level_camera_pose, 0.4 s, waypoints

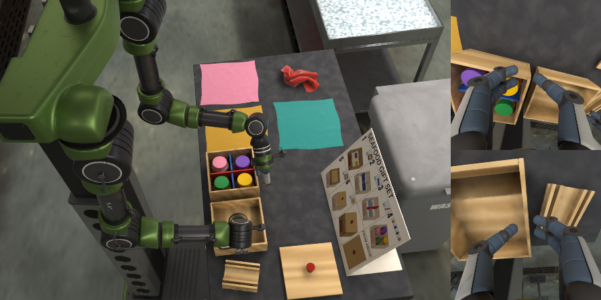R -48 1476 655, 0 100 0, 9 0 -100, 26, tips 0 -22 145, 12 21 147, -12 21 147. L 41 1432 886, 0 100 1, 25 1 -97, 26, tips 0 22 145, 12 -21 147, -12 -21 147. Base. Camera 1566, -5 81 58, 100 7 0
R488869414500600500509500400026t500500500i500500500m500500500 L510858472500600501525501403026t500500500i500500500m500500500 B500500500

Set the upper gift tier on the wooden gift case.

L515860463500600500509500400026
